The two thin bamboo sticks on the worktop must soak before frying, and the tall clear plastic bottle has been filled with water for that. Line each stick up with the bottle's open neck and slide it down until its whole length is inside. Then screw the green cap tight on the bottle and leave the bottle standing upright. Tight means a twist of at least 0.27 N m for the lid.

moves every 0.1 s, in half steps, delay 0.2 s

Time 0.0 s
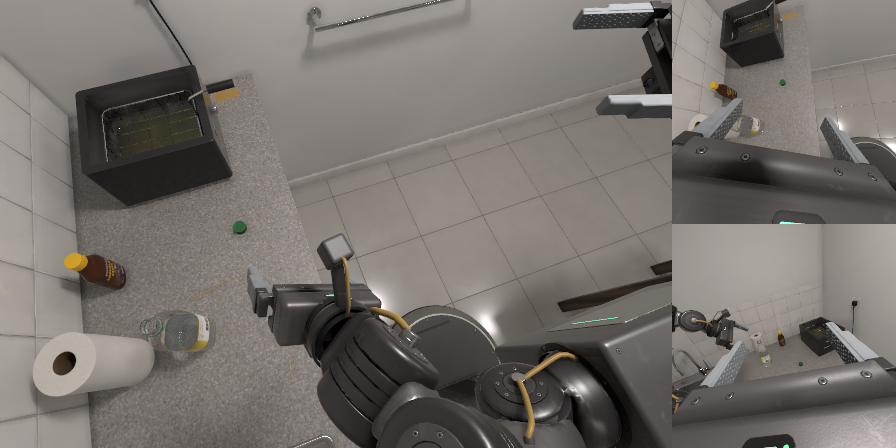C568 R570568324400508503502496600110e675589364 L488613275462573556591540510110e524553175

hold
L496506501499502498500
L490514502500502496490e466524496
L475532503501506487500e426556492
L460554507503508480480e396590490
L446578503503512473500
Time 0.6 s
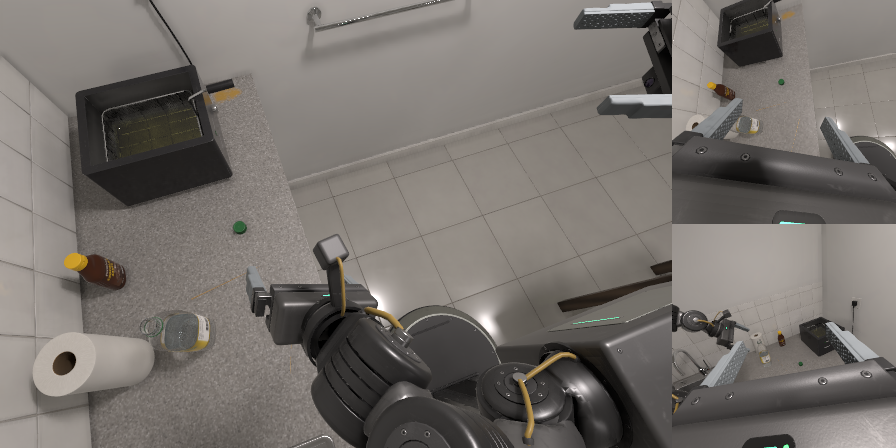C568 R571568325400508503502496600110e675589364 L487616276465574557592537508110e518558174

L442596499503512469479
L446604488502508471500
L455606478503504473491
L466608468502500478500
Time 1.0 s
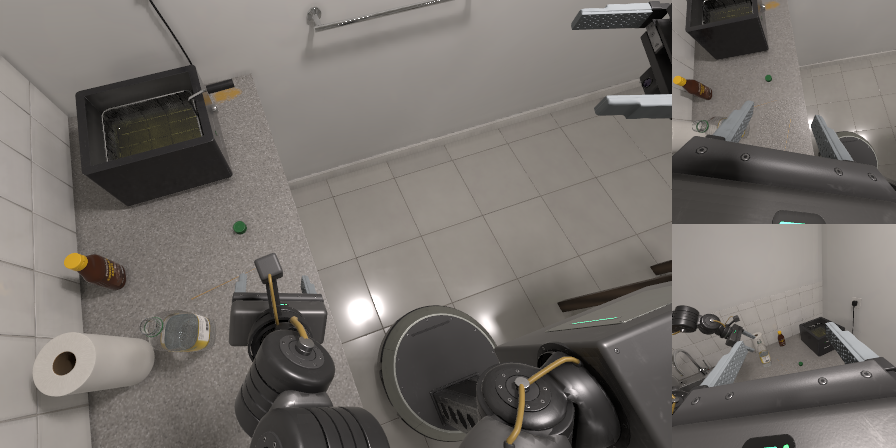C568 R569568324400508503502496600110e675589364 L476633275484578561598519502081e500578172

L474612461501496480493
L481616456499494485500
L486616452498492488493
L494616451496492491500
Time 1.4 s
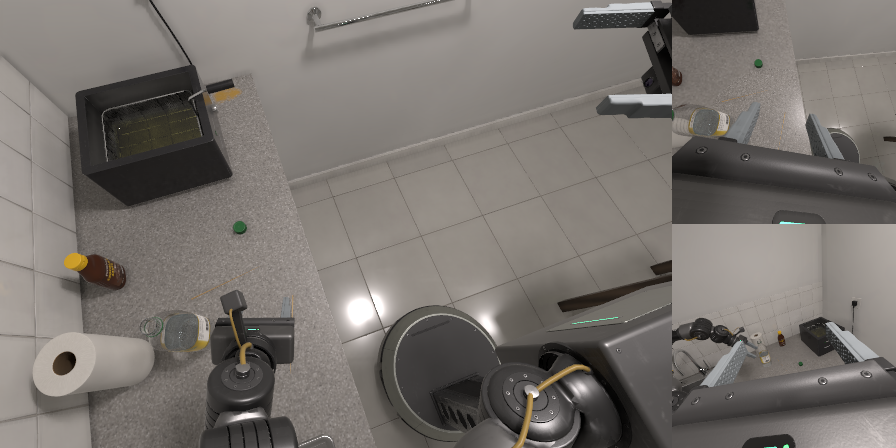C568 R570568324400508503502496600110e675589364 L470654269494579562600505503065e497590168

L501616451495490491493
L507614450493490494500
L511616451492488497495
L516616451490488497500
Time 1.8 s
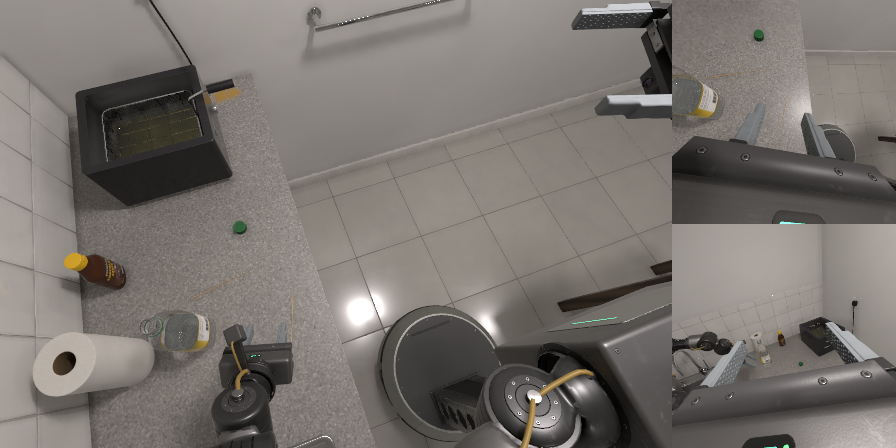C568 R570568324400508503502496600110e675589364 L470676260496580559600499508051e497596165

L519616454489488498496
L518608457489490500500
L519600461490490502500
L516576468492492501500
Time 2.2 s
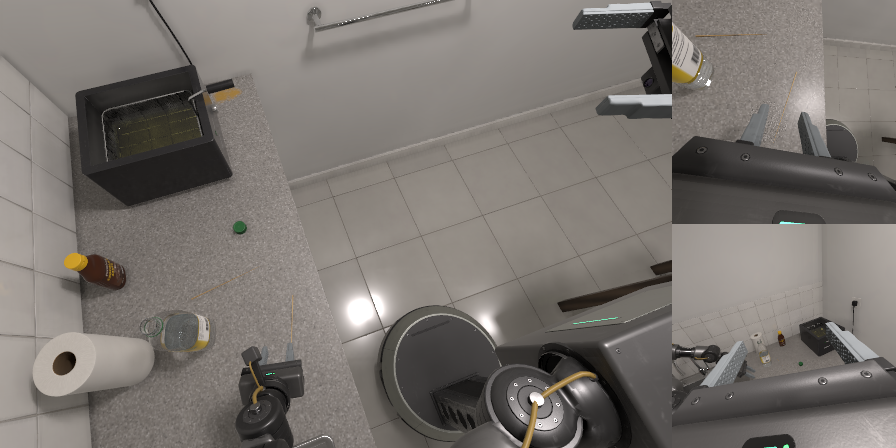C568 R570568324400508503502496600110e675589364 L473699251493584553599499516042e494602166

L513552478494494500500
L506528487
L502512495498500501497
L500502500498500501497
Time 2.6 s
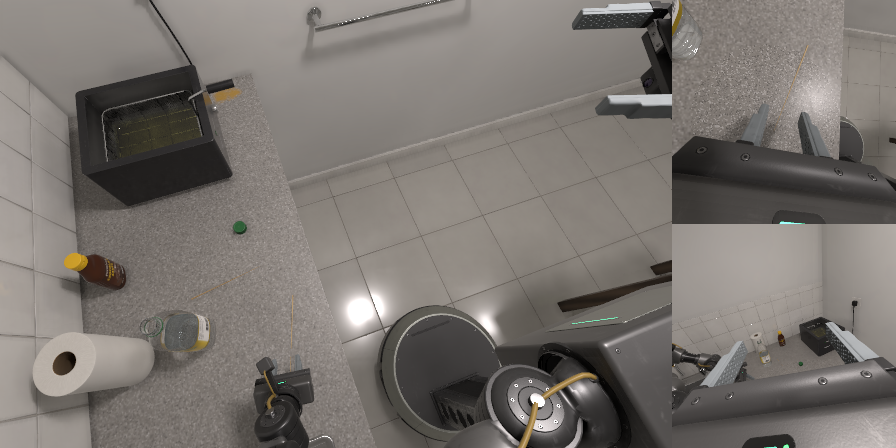C568 R570568324400508503502496600110e675589364 L475710246490586550598500520042e492606168

hold
hold
hold
hold
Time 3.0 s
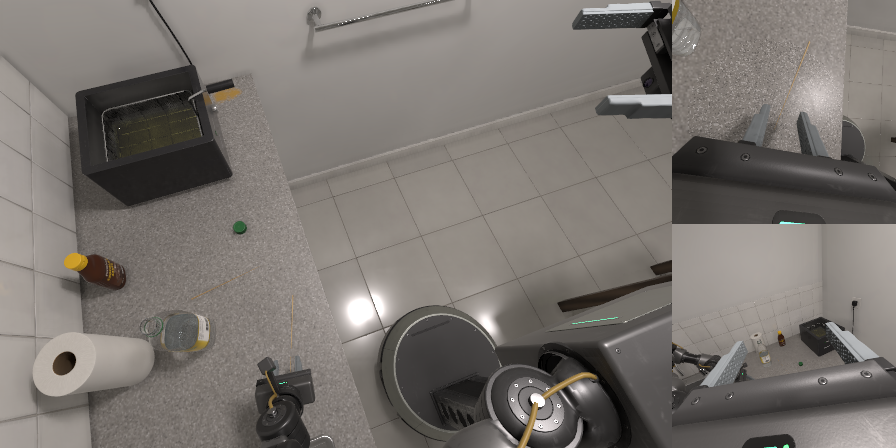C568 R570568324400508503502496600110e675589364 L475710246490587549598500520039e491606168

L500508500500500500497e499510498
L499518498
L499538498500500500492
L499554498500500500482
L500562500
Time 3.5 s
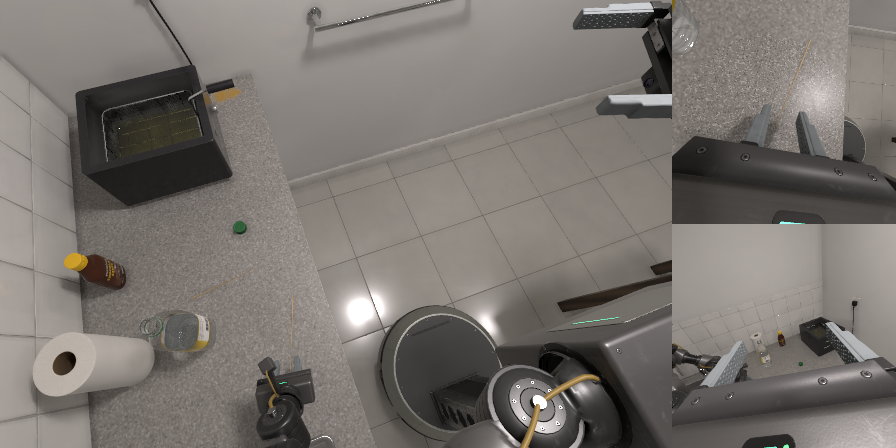C568 R570568324400508503502496600110e675589364 L475714246490587549598500520028e490608169

L500560500
L500548500
L501534497
L502522499
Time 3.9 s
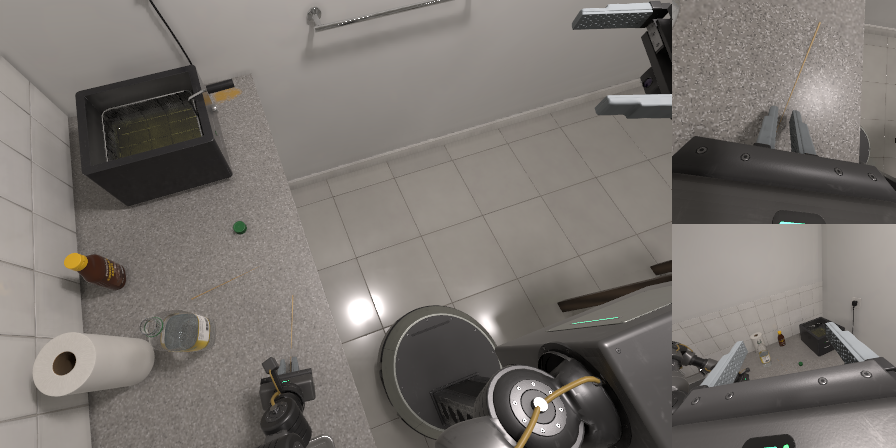C568 R570568324400508503502496600110e675589364 L475725246490587549598500520018e485614174

L501516497e496514506
L500510500
hold
hold
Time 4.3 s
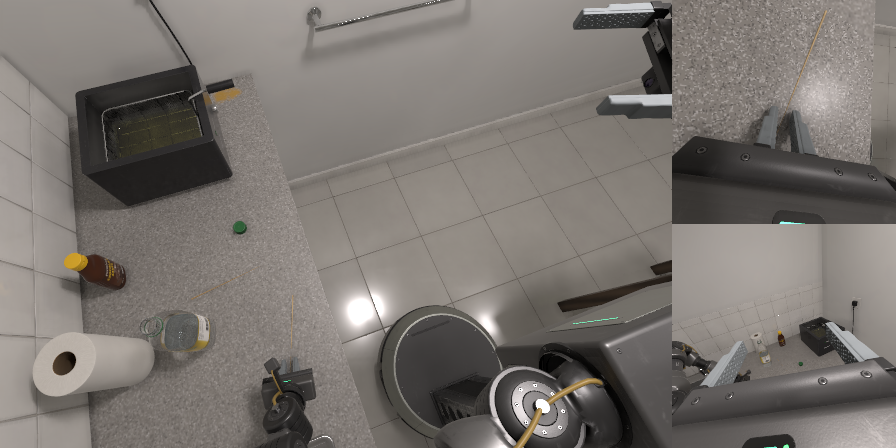C568 R570568324400508503502496600110e675589364 L475728246490586549598500520017e484616176

hold
hold
L500504500500502500494
L500502500500502500482
hold
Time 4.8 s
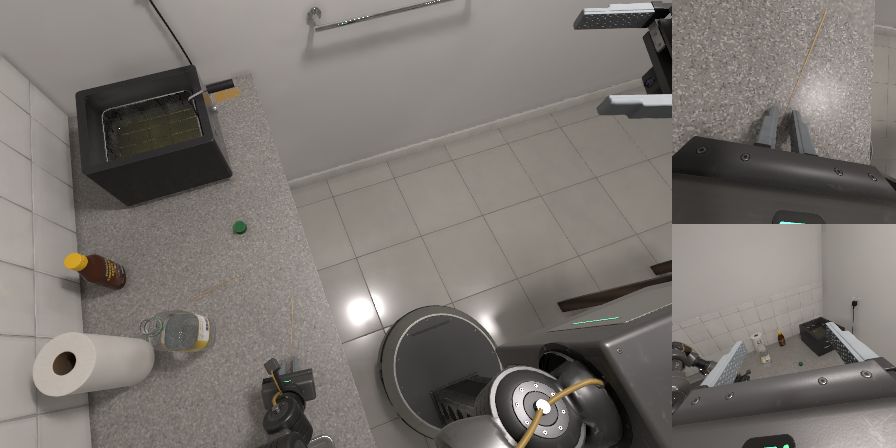C568 R570568324400508503502496600110e675590364 L475728246490586550598500520018e484616175

hold
hold
hold
hold
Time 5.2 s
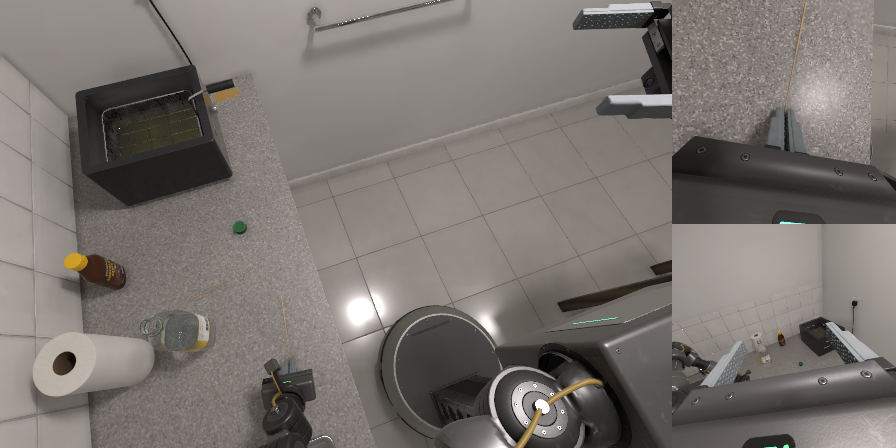C568 R570568324400508503502496600110e675589364 L475728246490586550598500519003e484616175

L500490500
L500476500
L501450502499498498500
L501428502499496496500
L501404504498488488500e535450463
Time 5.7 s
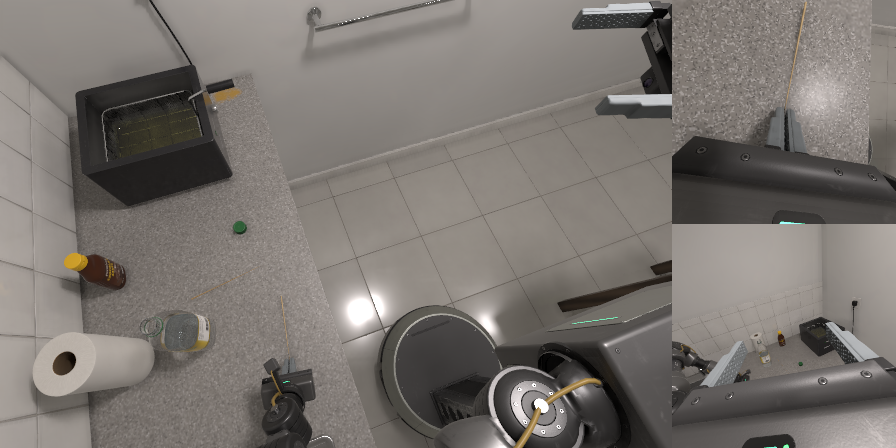C568 R570568324400508503502496600110e675589364 L475725246490586550598500519003e486613173

L500390504499480479500e537448469
L496384506499474470500e535444474
L495384508499470468500e529444485
L495382510498466467500e526446490
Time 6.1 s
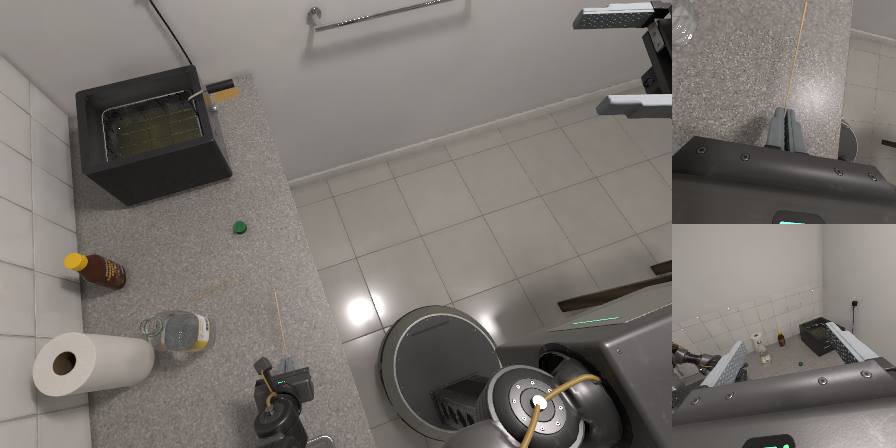C568 R570568324400508503502496600110e675590364 L475706247494587548596491528003e493603167

L497380510497466465500e523448493
L499380509498466462500e523454493
L499380509498466462500
L498382507498464462500
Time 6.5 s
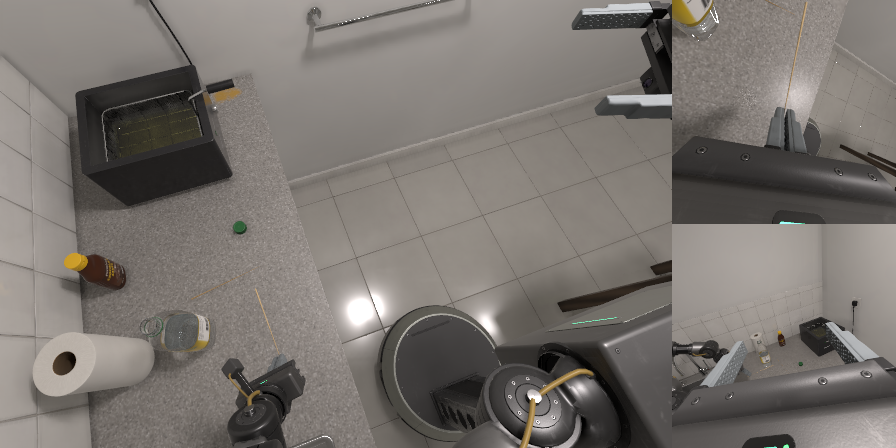C568 R570568324400508503502496600110e675589364 L474684248503588547583472548003e498593165

L498382507499464464500
L500382506501462463500
L500382506500462461500
L502382506501460459500
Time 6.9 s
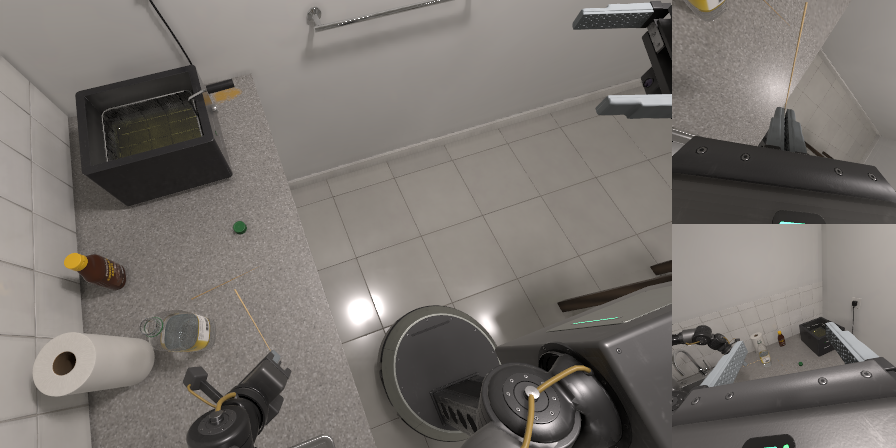C568 R570568324400508503502496600110e675589364 L474661249512587548561455565003e503585165

L501386504500460461500
L500388504502460461500
L497394503502460461500
L495400504502460461500
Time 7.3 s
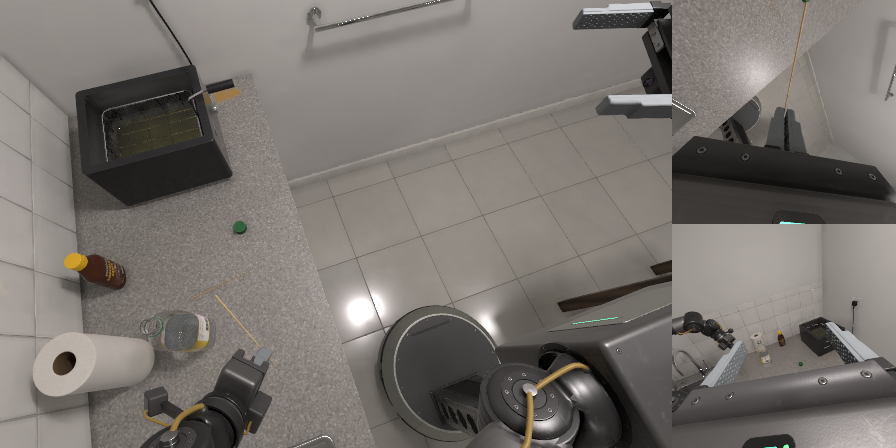C568 R570568324400508503502496600110e675589364 L474639250520583552529444577003e506579165

L491404504500460461500
L489412504500460461500
L486418503500458461500
L482426505503458463500
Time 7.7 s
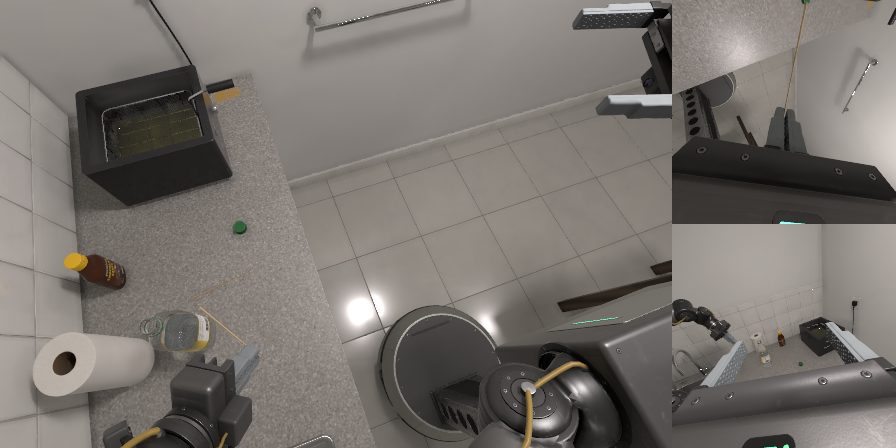C568 R570568324400508503502496600110e675589364 L473620250525577559493440580003e507576166

L478432504503458463500
L470442505503458463500
L464450507502460465500
L458460507502458465500
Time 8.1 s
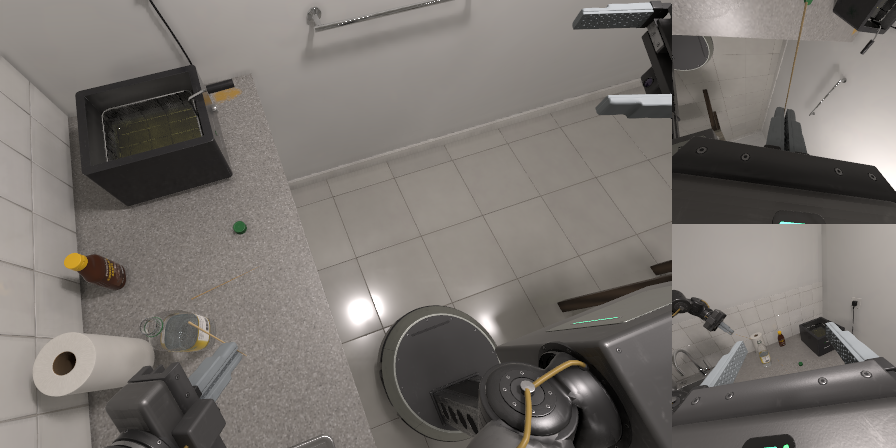C568 R570568324400508503502496600110e675589364 L469606251526569567457446572003e506576167

L452470510502458467500
L444480511504458466500
L436490511504458466500
L426502513504458466500
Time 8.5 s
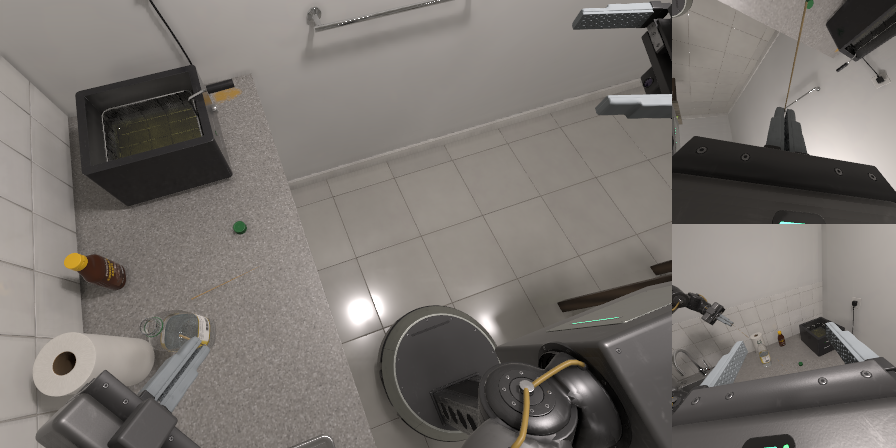C568 R570568324400508503502496600110e675589364 L461599252521563575428458555003e501579170

L418514516503460469500
L409528520504460471500
L403538522505460473500
L400544523505460474500
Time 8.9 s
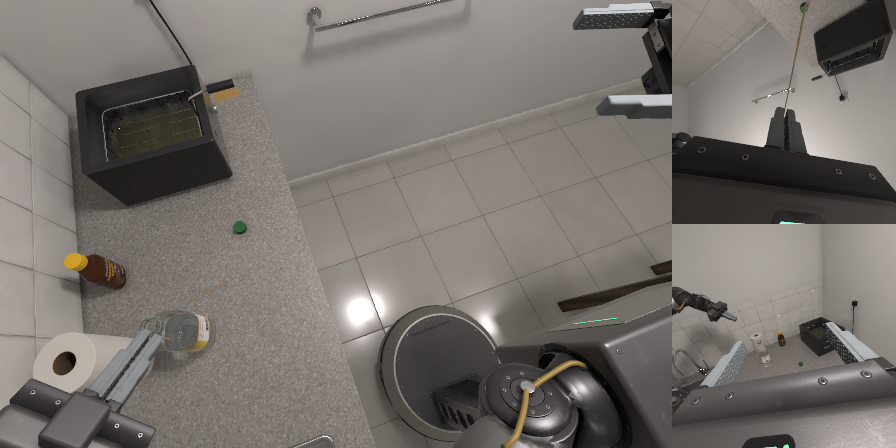C568 R570568324400508503502496600110e675589364 L446600255514556581409475532003e494584174

L399546521505462474500
L408542518505466479500
L425536516504472481500
L447524512502480489500
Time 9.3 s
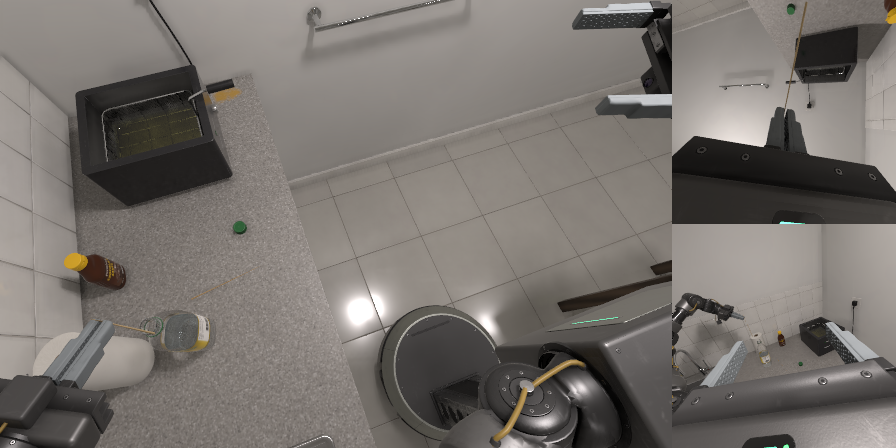C568 R570568324400508503502496600110e675589364 L427608259503552585401492508003e485591181

L467516508502488493500
L484506502
L496502500500496500500
hold
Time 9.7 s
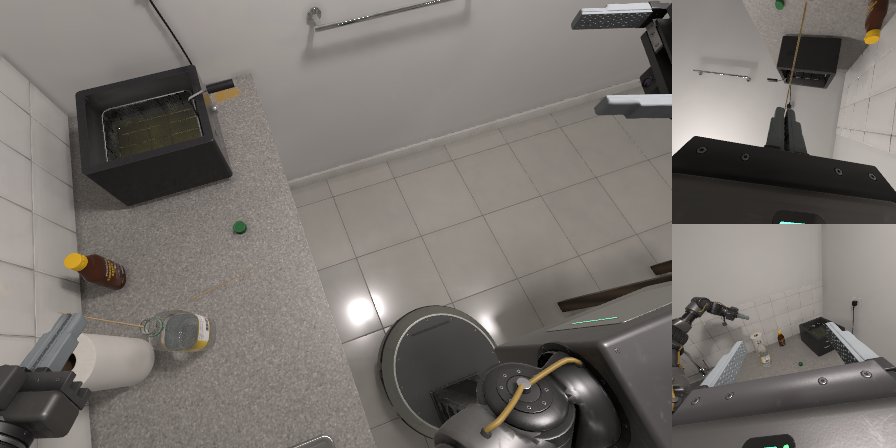C568 R570568324400508503502496600110e675589364 L418613261496551586400500496003e482594185

hold
hold
L501508502
L501518504
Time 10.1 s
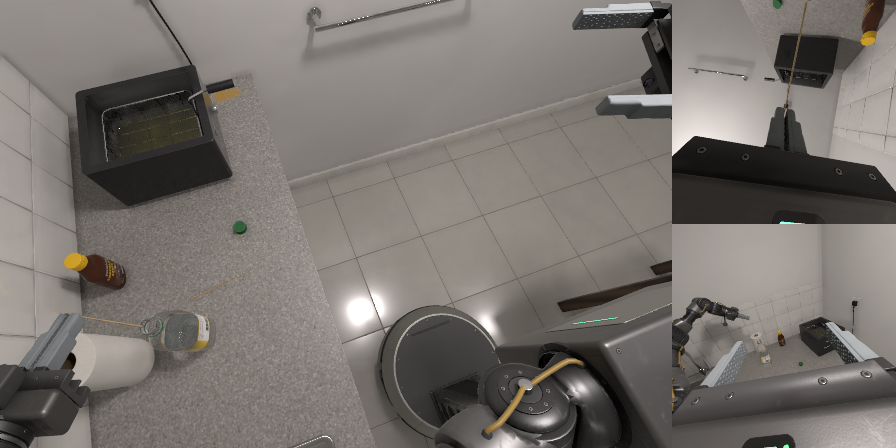C568 R570568324400508503502496600110e675589364 L417613260495551586400500494003e482594185

L501534504
L501548502
L500566500
L500582500
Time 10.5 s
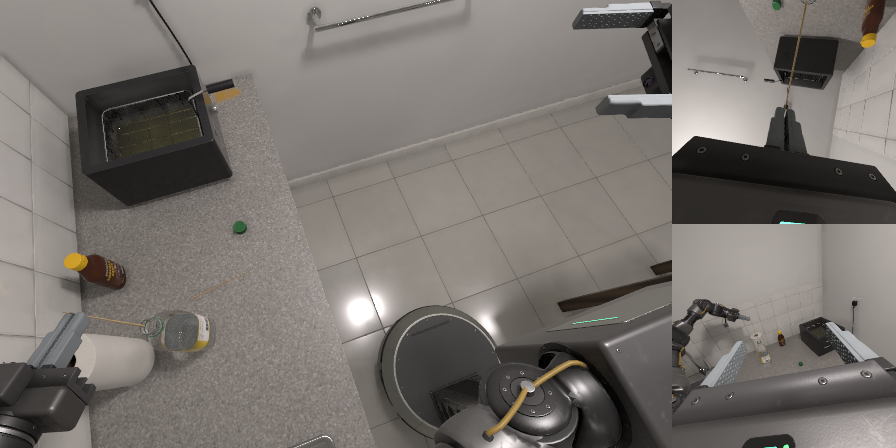C568 R570568324400508503502496600110e675589364 L417617261495551586400500494003e481599184

L500596500
L501602502
L502604499
L502598499
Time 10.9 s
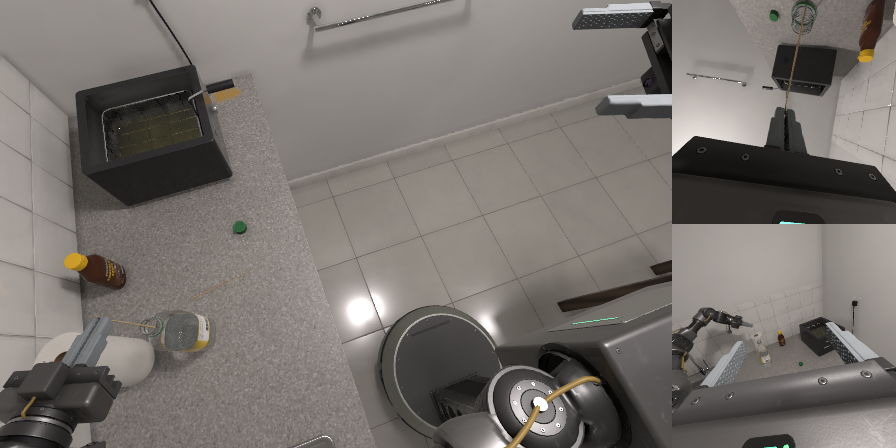C568 R570568324400508503502496600110e675589364 L417633261495551586400500495003e481610180

L501586497
L501570497
L502550499
L502532499
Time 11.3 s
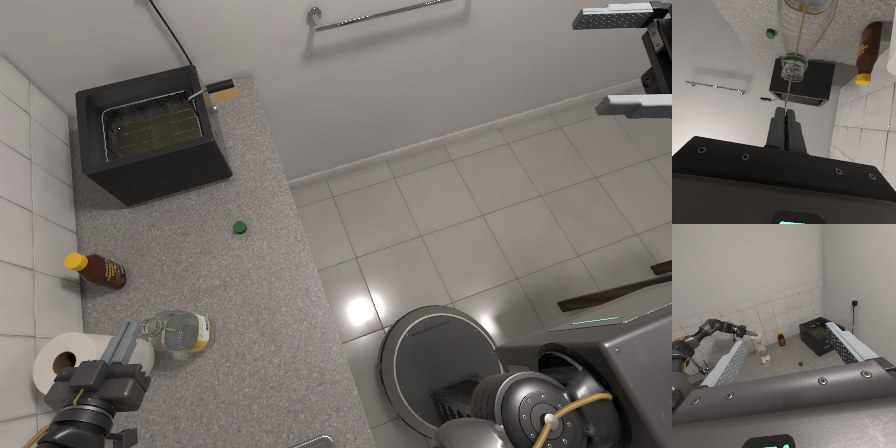C568 R570568324400508503502496600110e675589364 L417651261495551586400500495003e483617178

hold
L502506499500500500515
hold
hold
